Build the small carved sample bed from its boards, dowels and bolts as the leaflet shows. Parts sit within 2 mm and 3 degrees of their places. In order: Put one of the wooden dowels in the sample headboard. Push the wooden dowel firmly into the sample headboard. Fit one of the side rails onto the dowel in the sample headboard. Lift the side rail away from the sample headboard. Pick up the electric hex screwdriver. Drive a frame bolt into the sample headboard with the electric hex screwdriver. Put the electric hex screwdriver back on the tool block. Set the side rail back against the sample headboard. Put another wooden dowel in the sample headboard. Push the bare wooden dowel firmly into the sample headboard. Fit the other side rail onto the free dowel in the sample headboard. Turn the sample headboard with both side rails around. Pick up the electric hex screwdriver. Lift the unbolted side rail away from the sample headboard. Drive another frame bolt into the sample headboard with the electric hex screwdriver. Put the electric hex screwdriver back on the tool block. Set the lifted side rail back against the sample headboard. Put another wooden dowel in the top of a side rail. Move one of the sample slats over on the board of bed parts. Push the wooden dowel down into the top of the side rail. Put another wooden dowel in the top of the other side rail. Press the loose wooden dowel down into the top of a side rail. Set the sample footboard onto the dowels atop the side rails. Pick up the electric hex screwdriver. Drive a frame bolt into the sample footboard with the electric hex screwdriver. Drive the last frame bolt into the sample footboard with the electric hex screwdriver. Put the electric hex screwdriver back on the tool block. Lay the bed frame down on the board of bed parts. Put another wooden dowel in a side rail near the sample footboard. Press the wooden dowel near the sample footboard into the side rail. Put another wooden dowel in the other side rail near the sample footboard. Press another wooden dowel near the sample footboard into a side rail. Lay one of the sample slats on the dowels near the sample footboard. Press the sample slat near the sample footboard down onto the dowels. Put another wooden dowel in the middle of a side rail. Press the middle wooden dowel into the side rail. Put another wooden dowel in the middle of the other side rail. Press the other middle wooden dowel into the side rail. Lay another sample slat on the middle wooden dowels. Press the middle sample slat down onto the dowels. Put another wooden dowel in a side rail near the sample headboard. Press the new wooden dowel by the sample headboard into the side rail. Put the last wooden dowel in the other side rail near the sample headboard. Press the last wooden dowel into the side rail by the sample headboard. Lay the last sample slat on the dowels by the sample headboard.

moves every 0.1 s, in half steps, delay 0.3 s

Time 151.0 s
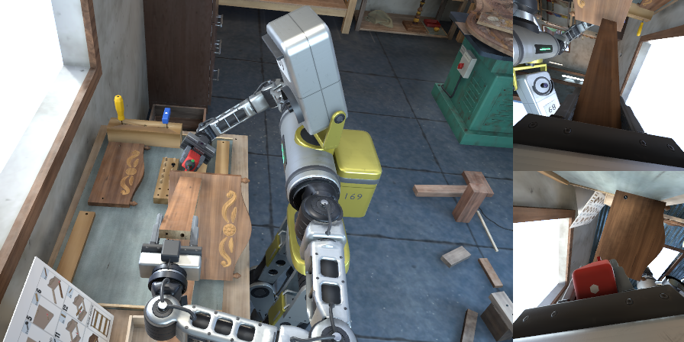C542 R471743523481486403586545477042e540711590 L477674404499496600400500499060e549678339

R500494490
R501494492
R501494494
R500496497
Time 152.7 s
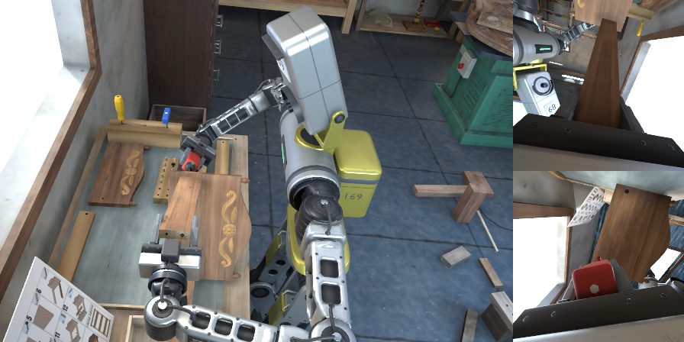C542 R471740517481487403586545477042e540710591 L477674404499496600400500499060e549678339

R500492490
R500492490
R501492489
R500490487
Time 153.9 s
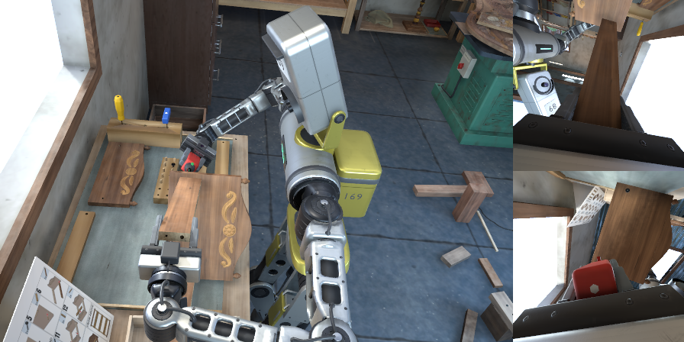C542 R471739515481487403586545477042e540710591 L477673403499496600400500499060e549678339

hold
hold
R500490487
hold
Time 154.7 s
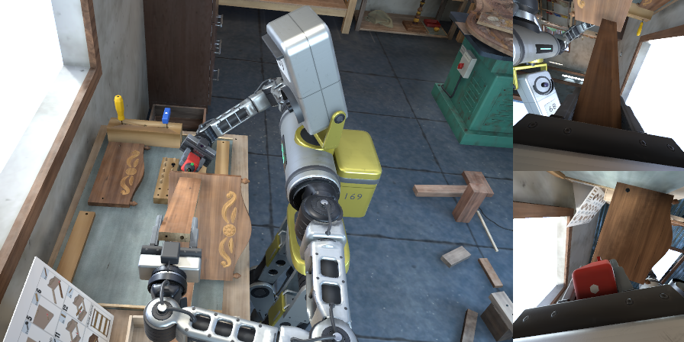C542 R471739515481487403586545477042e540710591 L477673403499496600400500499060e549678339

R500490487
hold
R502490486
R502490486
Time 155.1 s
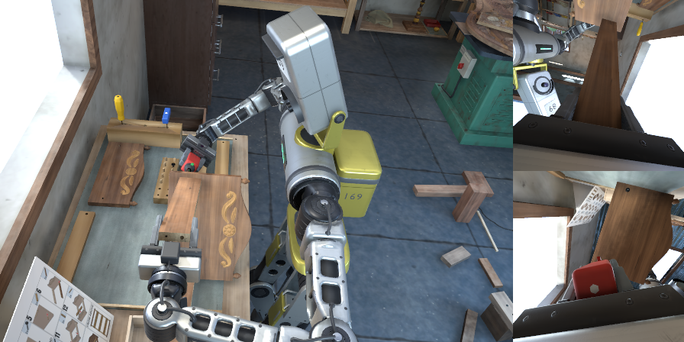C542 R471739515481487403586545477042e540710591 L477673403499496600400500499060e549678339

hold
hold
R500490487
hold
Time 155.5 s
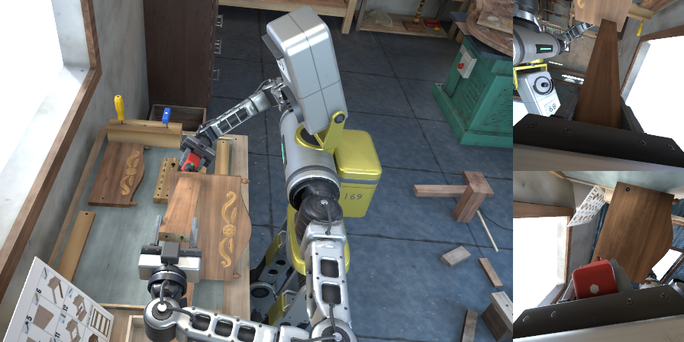C542 R471739514481487403586545477042e540710591 L477673403499496600400500499060e549678339

R502490486
R502490486
hold
hold
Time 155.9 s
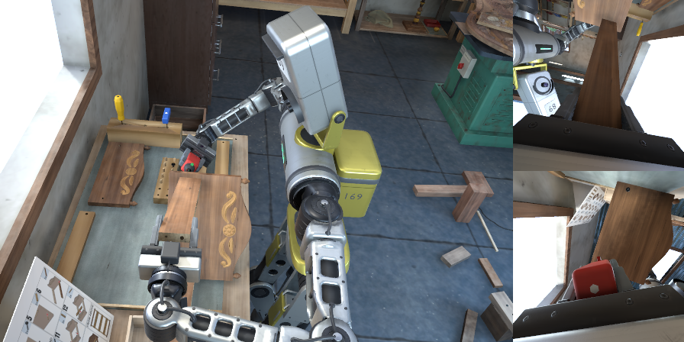C542 R471739514481487403586545477042e540710591 L477673403499496600400500499060e549678339

R500490487
hold
R502490486
R502490486
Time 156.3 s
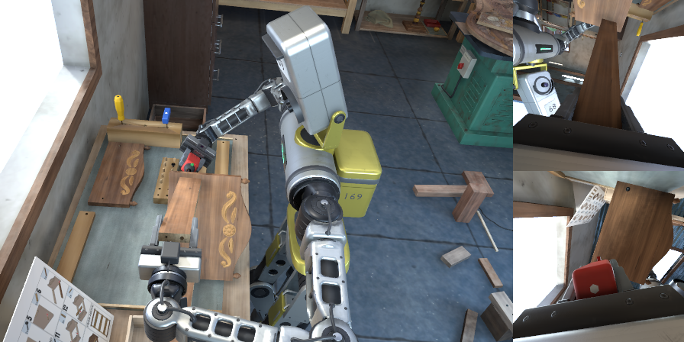C542 R471739514481487403586545477042e540710591 L477673403499496600400500499060e549678339

hold
hold
R500490487
hold
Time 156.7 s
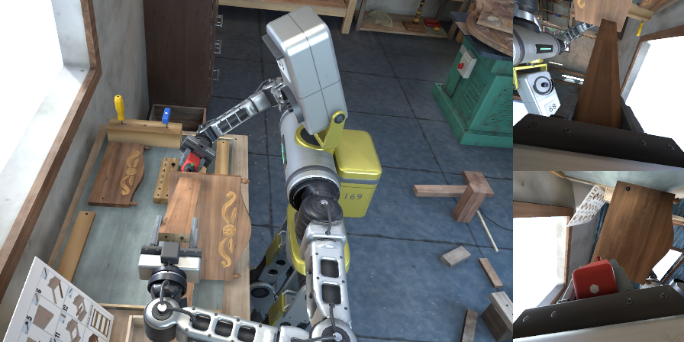C542 R471739514481487403586545477042e540710591 L477673403499496600400500499060e549678339

R500490487
R502490486
hold
hold
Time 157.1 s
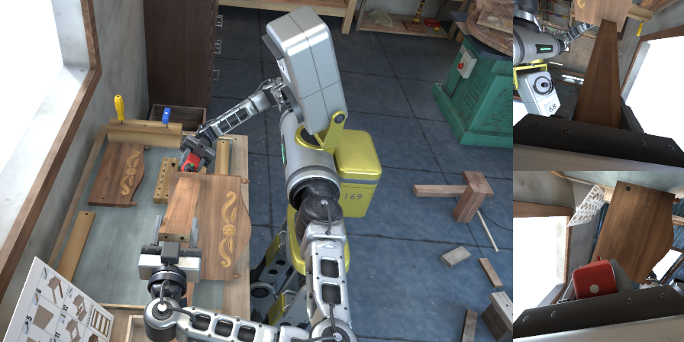C542 R471738514481487403586545477042e540710591 L477673403499496600400500499060e549678339

hold
R500490487
hold
hold
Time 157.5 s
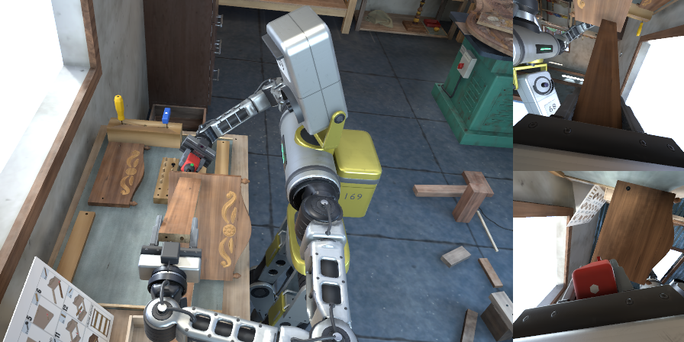C542 R471738513481487403586545477042e540710591 L477673403499496600400500499060e549678339

R502490486
hold
hold
hold
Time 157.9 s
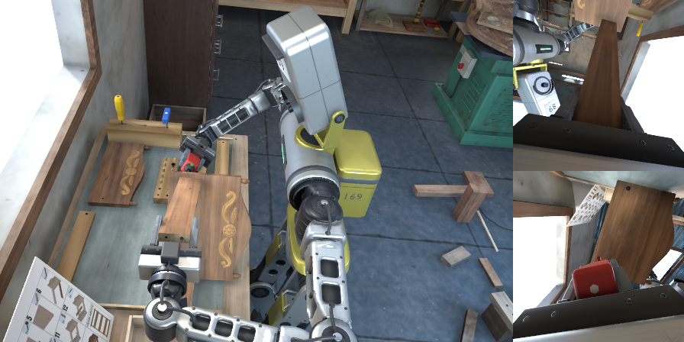C542 R471738513481487403586545477042e540710591 L477673403499496600400500499060e549678339

R500490487
hold
R502490486
hold
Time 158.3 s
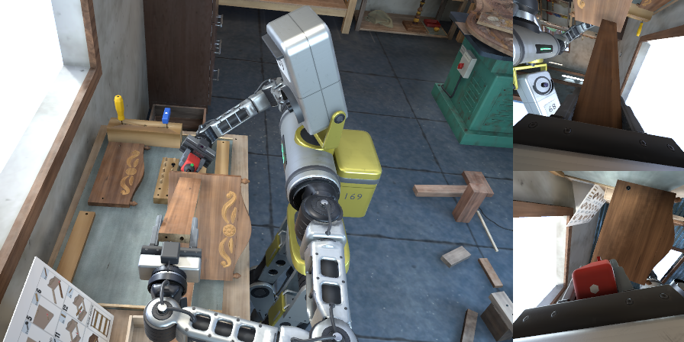C542 R471738513481487403586545477042e540710591 L477673403499496600400500499060e549678339

hold
hold
hold
hold
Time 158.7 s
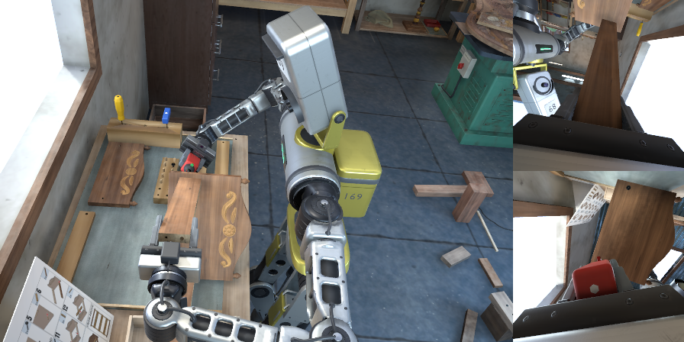C542 R471738513481487403586545477042e540710591 L477673403499496600400500499060e549678339

hold
hold
hold
R500490487
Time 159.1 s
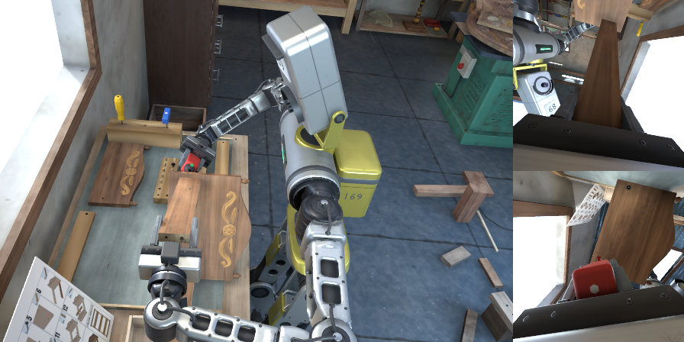C542 R471738513481487403586545477042e540710591 L477673403499496600400500499060e549678339

R502488486
R502488486
R503488485
R503488485
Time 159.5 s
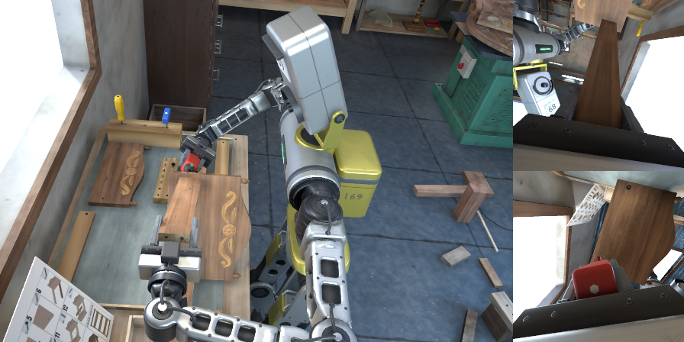C542 R471738512480487403586545476042e540710591 L477674403499496600400500499060e549678339

hold
hold
R505488483
hold
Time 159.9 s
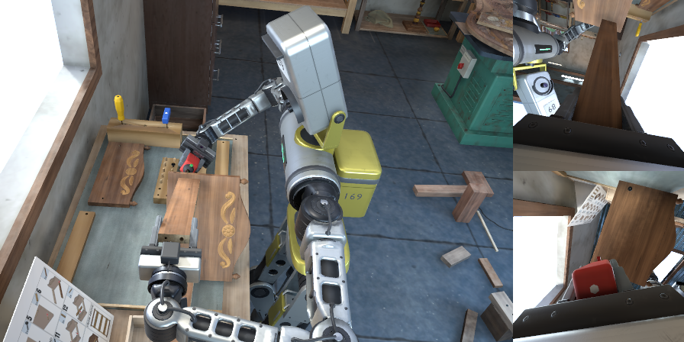C542 R471738512479487403586546476042e540710591 L477674403499496600400500499060e549678339

hold
hold
hold
hold
hold
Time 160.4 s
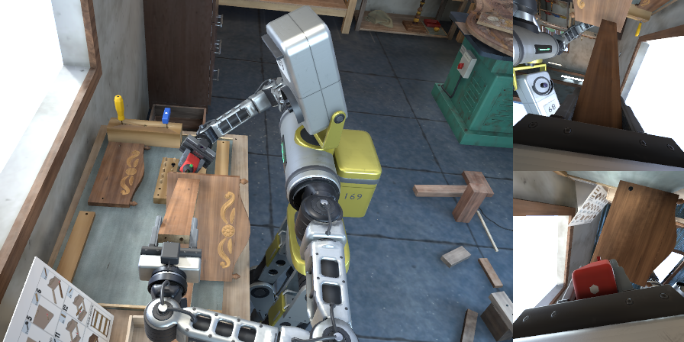C542 R471738512478487403585547475042e541710591 L476674403498496600400500498060e549678339

R509490485
hold
R507488484
hold
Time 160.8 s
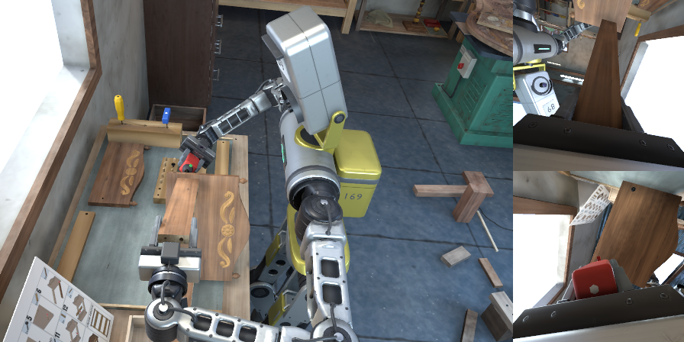C542 R471737512478487403584548474042e541710591 L476673403498496600400500498060e549678339

R509488482
R508488481
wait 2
R509488482
hold
R508488481
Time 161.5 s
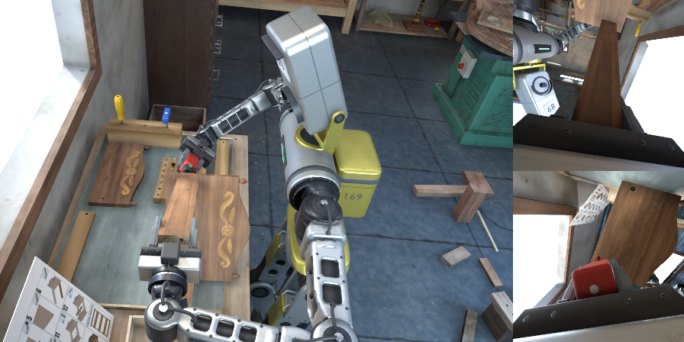C542 R470737512478487403584547474042e541710591 L476673403498496600400500498060e549678339

hold
hold
hold
hold
hold
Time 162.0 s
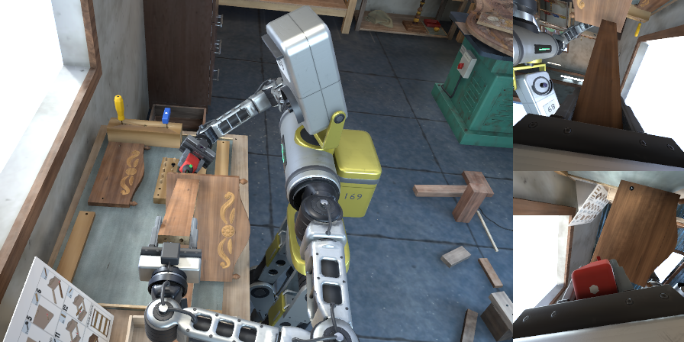C542 R471737511479487403585547475042e540710591 L476673403498497600400500498060e549678339

R509488482
hold
hold
R509490485495492494500
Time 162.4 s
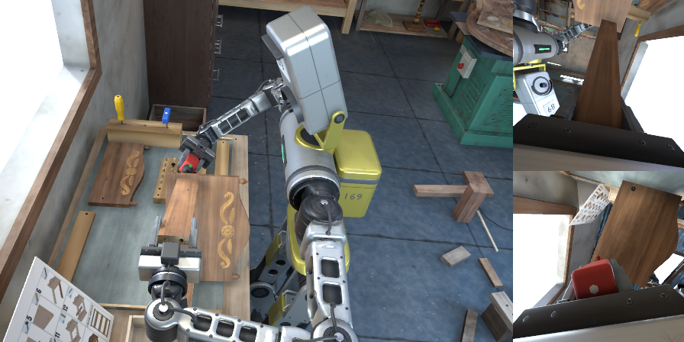C542 R470737511478487403584548474042e541710591 L476673403498497600400500498060e549678339

R510490487495494497500
R510492490496496498500
R507492492496498501500
R505496496497500503500
R504498502497502503500
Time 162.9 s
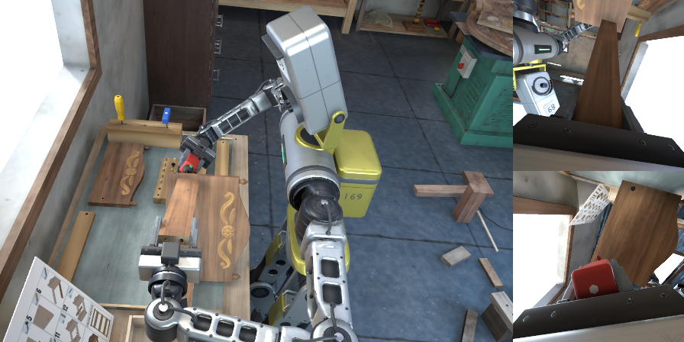C542 R471737511477487404584548474042e541710591 L477673403498497600400500498060e549678339

R504504512497502503500
R503510526
R501518540500500503500
R500522541
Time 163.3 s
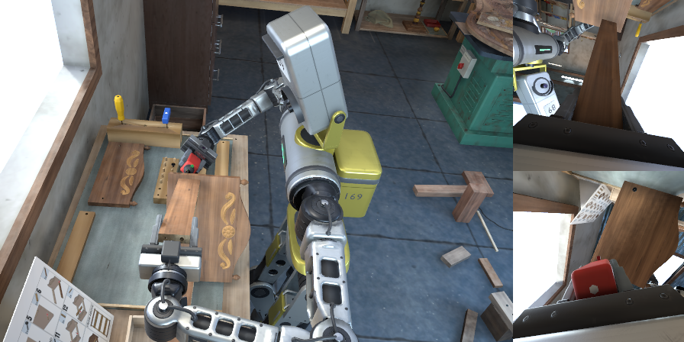C542 R472738512476486404582550472042e542710591 L477673404499497600400500499060e549678339

R499518534
R500512523
R502506512
hold
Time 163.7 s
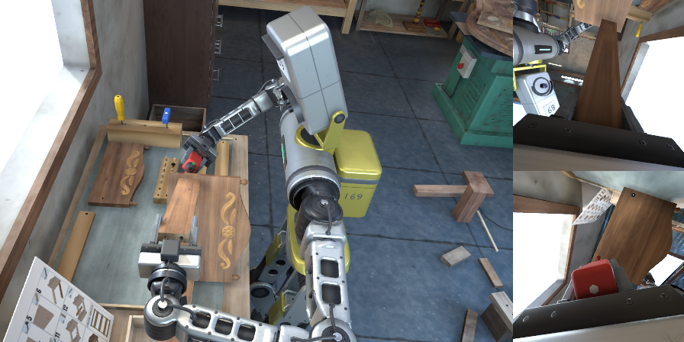C542 R472742520476485404581551472042e543710591 L477673404499497600400500499060e549678339

hold
R489496512507502497500
R477492526519504492500
R464488547534508488500
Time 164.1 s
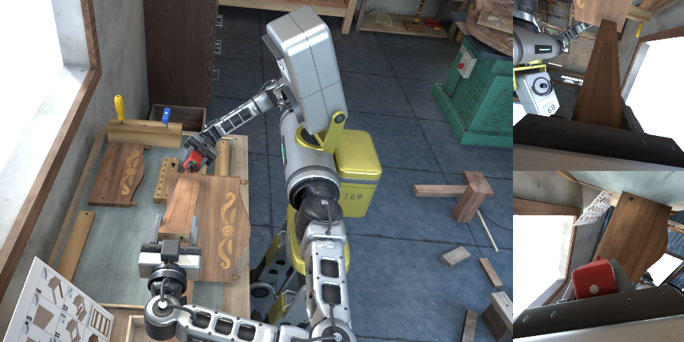C542 R472743522476485404581551472042e543710591 L477673404499497600400500499060e549678339

R453486566547510482500
R443482579557510478500
R439478587561512477500
R439476593562514478500
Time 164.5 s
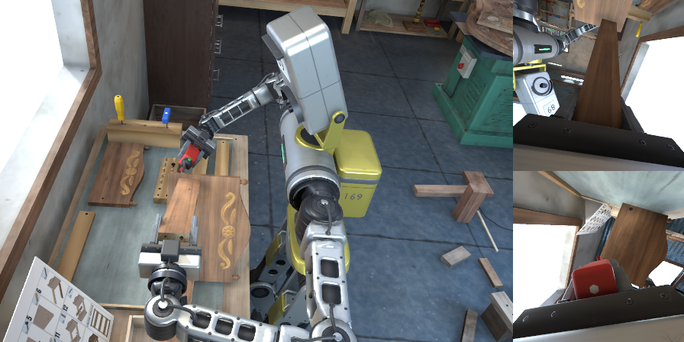C542 R466741530471507404584550478042e542698596 L477673404499497600400500499060e549678339

R440476597562514478500
R440476602564514477500
R442474603564514477500
R442472603564514477500e423510477
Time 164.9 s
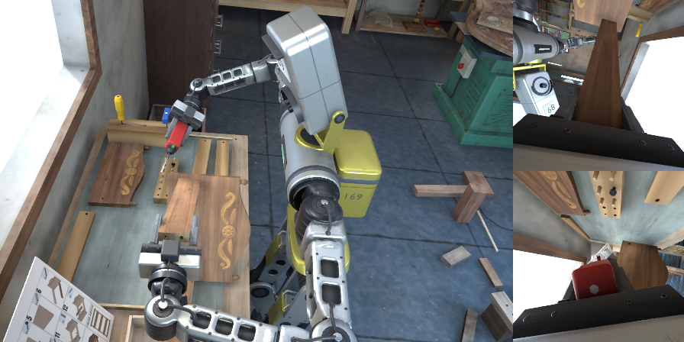C542 R453737550469554422591542493042e539688597 L477673404499497600400500499060e549678339

R443470602564514477500
R445468603564514477500
R446468602564514477500
R446466599564512477500
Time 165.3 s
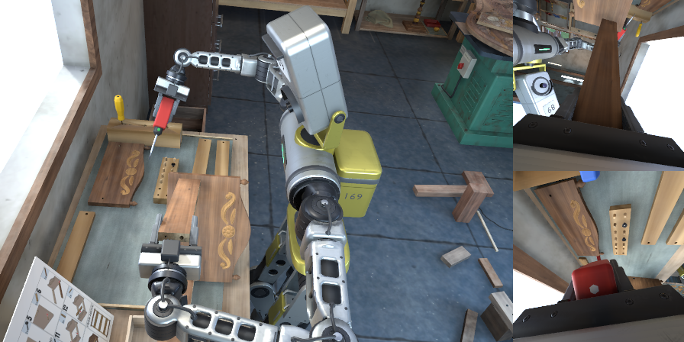C542 R438730576477592467597525500042e522691592 L477673404499497600400500499060e549678339

R449468593562510476500
R457482578553508480500
R466498560542506485500
R480512539525504490500
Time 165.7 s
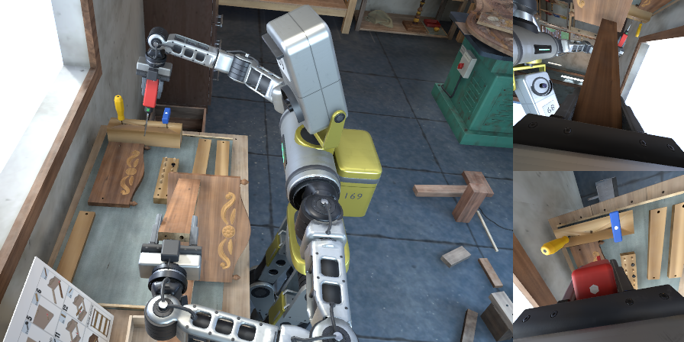C542 R428724596490599510600510498042e500684579 L477673404498497600400501499060e549678339

R490518516513500494500
R497514505506498498500
R499506498
hold
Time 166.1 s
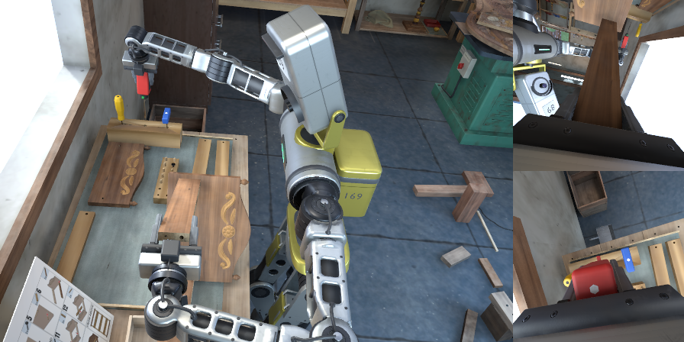C542 R421724608502593537600501494042e490680568 L477673404499497600400501499060e549678339

R500500497
hold
hold
R501502494
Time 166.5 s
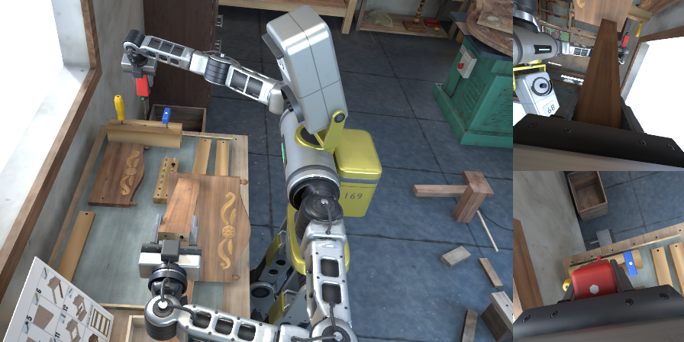C542 R421725608502593537600500495042e489681568 L477673404499497600400500499060e549678339

R501506489
R502510486
R502514483
R502514486
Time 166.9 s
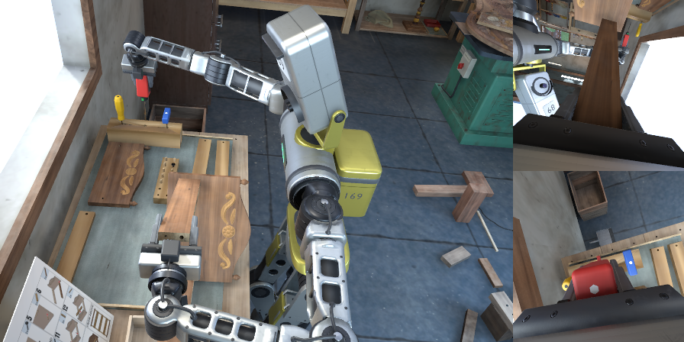C542 R421726607502593537600500495042e490681569 L477673404499497600400500499060e549678339

R501514492
R500514497
R499512498
R500508500
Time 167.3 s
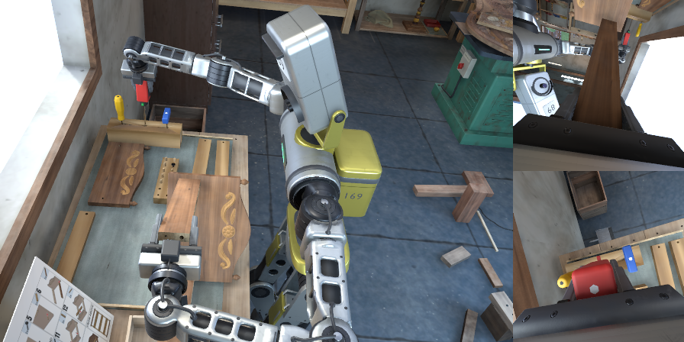C542 R422730604502593537600500495042e491684570 L477673404499497600400500499060e549678339

R502504499
R502502499
hold
hold
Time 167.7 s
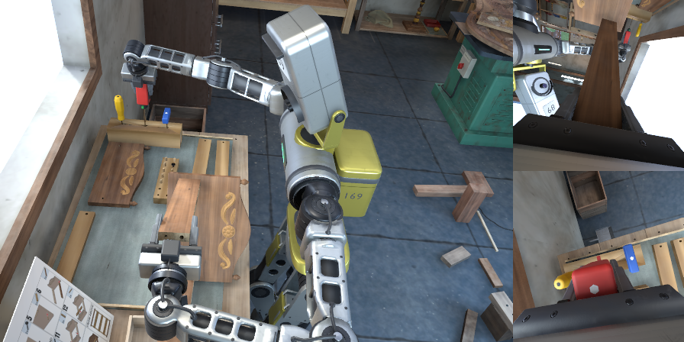C542 R422732604502593537600500495042e491685570 L477673404499497600400500499060e549678339

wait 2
R500508500
R500520500
R500536500
R500546500
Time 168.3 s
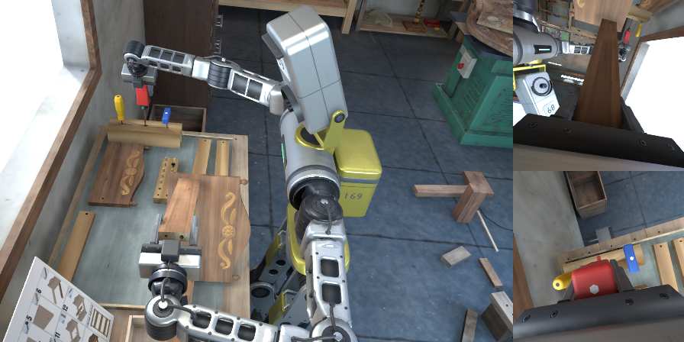C542 R422733604502593537600500495042e491686570 L477674404499497600400501499060e549678339

R500546500
R502538499
R502524499
R500512500
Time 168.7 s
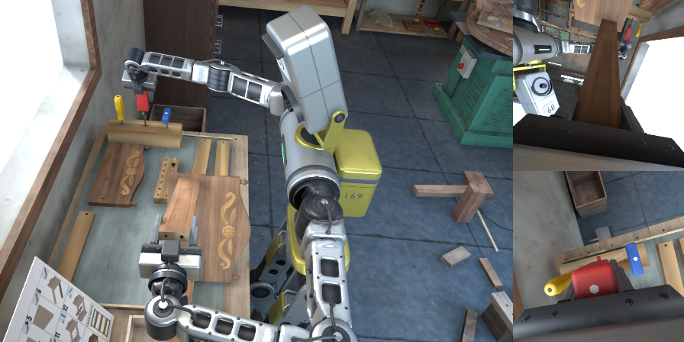C542 R421741604502593537600500495042e491689569 L477674404499496600400500499060e549678339

hold
hold
hold
L501496514497502503500
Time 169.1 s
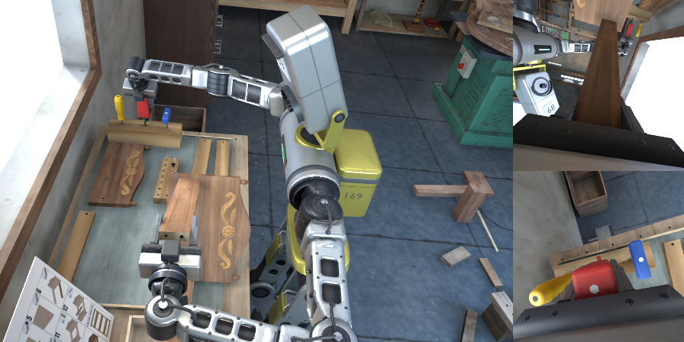C542 R421747604502593537600500495042e491691568 L477674404498496600400501499060e549678339

L501490533491502502500
L501484558486502501500
L501480578481502502500
L500480592478502502500
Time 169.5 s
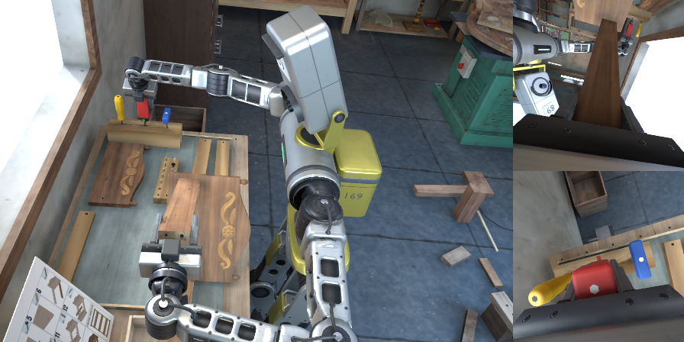C542 R421746604502593537600500495042e491691568 L477673406498498600400501498060e548677339

L502482601476502502500
L500484605476502502500
L501488607476502502500e422468521
L500494605477504500500e419454529
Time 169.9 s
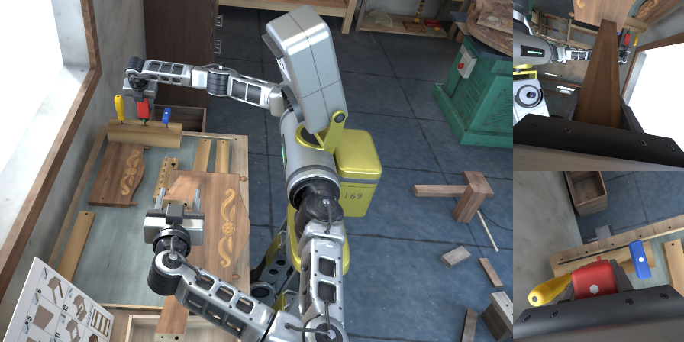C542 R421747604502593537600500495042e491691568 L476668424498515599400501498060e539675340

L500498605477504500500
L501502607477504500500
L501506607477502500500
L501510604477502500500
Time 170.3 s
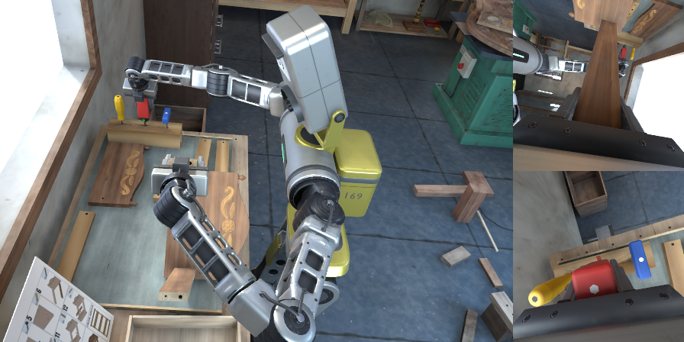C542 R421747604502593537600500495042e491691568 L476667451498537593400500498060e521666346

L501514604477504500500e432428585
L503520603477504500500e441428596
L502524601477502500500e449434605
L500528600477500500500e458442613
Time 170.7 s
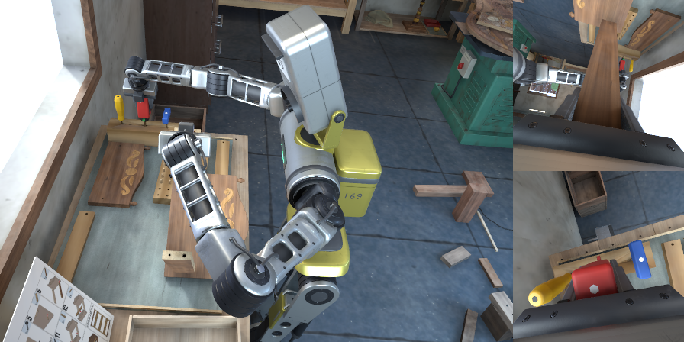C542 R421747604502593537600500495042e491691568 L476670472498552585400500498060e505650363

L499532598477502500500e465452620
L501536597477502500500
L498540594477500500500
L499540588479500499500
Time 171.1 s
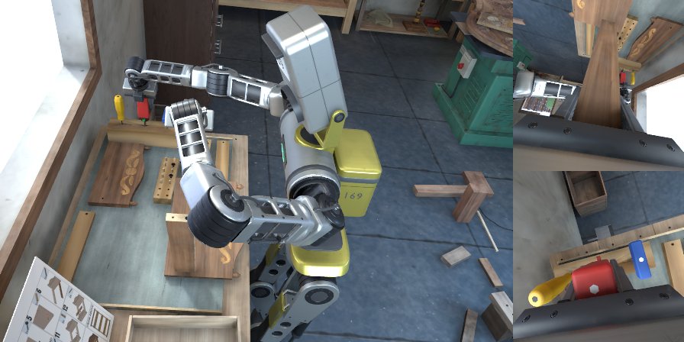C542 R421747604502593537600500495042e491691568 L476677494499568573400500499060e495637388

L500534580480500501500
L500528564484500500500
L501524546487500500500
L500518528490498500500
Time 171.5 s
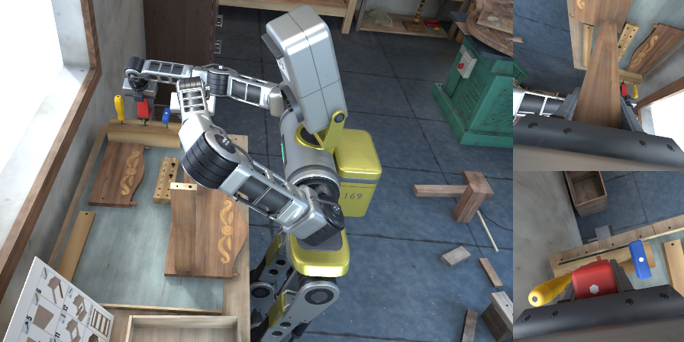C542 R421746604502593537600500495042e491691568 L476689516499582558400500499060e491634415

L499508518493498501500
L500502513
L501498507497500500500
L500496503
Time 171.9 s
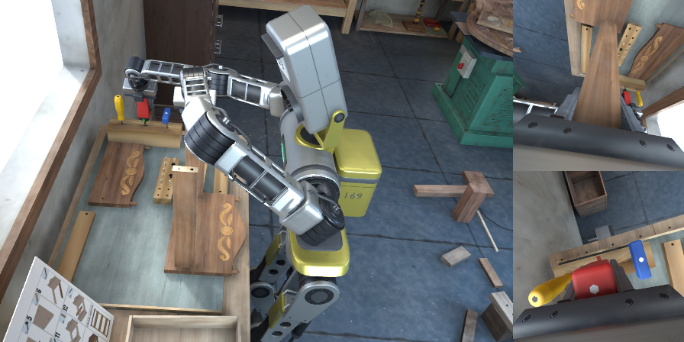C542 R421747604502593537600500495042e491691568 L476694524500586552400500500060e491636426

hold
hold
hold
hold
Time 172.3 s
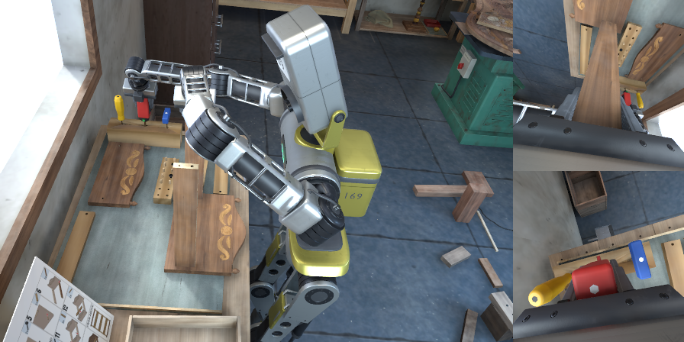C542 R421747604502593537600500495042e491691568 L475695526500586551400500500060e491637428

hold
hold
hold
hold
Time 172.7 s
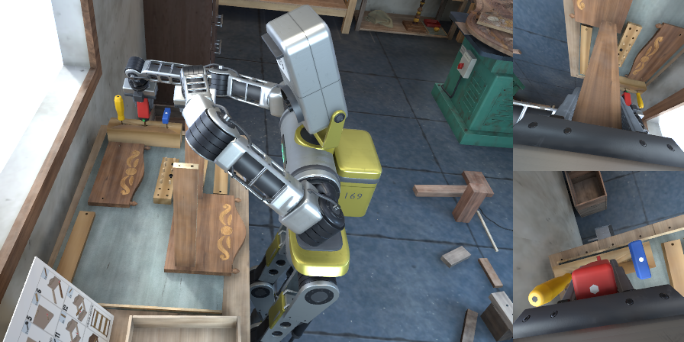C542 R421747604502593537600500495042e491691568 L475695526500586551400500500060e491637428

hold
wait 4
R502500499501500502522 L502500499500498500524
hold
hold
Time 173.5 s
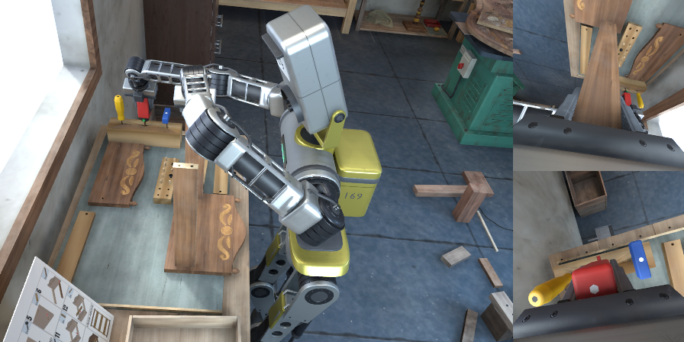C542 R421747604502593537600500495042e491691568 L475695526500586551400500500060e491637428

R498502501
R499498498 L500500497
R499482493 L500486490
R500464487 L501468479
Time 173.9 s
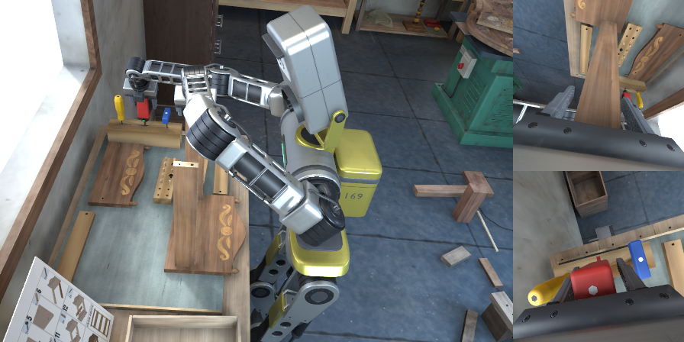C542 R422747604501593537600501495064e491691568 L476695526499586551400500499084e492637428

R500440477 L498448466498502501500
R502422470 L492440452497506503500
R509418467499504498500 L478454441494514505500
R518432462497510500500 L462484433490522510500e496500460
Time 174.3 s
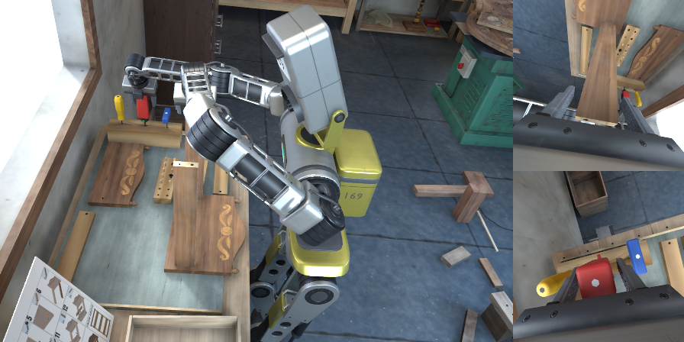C542 R421736600501593538600501495064e492689570 L475686520499587550400499500084e492634423

R535466454496516501500 L445522429485532517500
R550502447493522501500 L434548427482540522500
R557540447493524501500 L427562428481542521500
R559568445493524501500 L424566428481542521500
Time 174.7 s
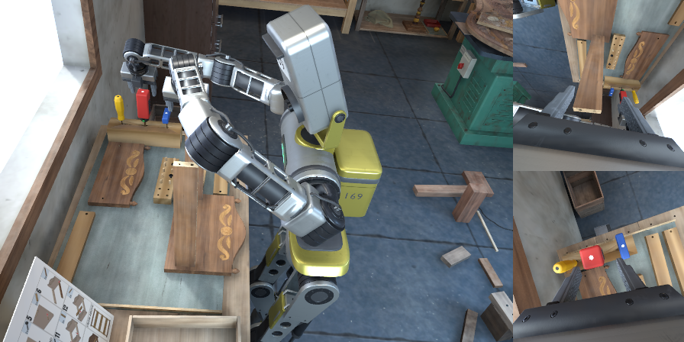C542 R426725592503593536599501488064e495685575 L468684507500590544402492516084e491634414

R556584448493524501500 L424570428480542523500
R551594452493522501500e534548514 L424570430479542525500
R549596453493522501500 L423572433479542525500
R549592453493520501500 L425574435479540525500
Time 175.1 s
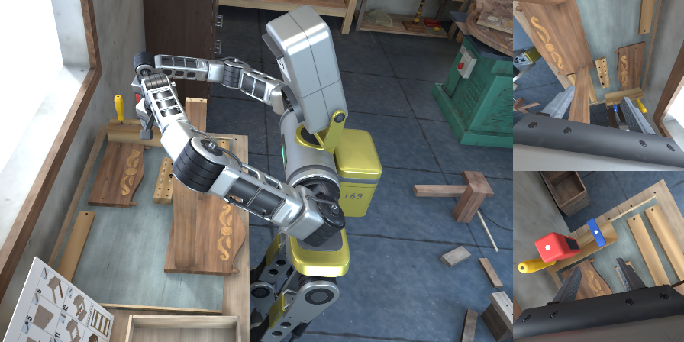C542 R438737581508595530595502470064e504692581 L451699490496595531415481549084e486644409

R546584455493518501500 L425576435479538525500
R541574462494518502500 L424576438477538526500e489532496
R532554472496514501500 L424578440480538526500e489532496
R519534482497508500500 L427578444480534526500
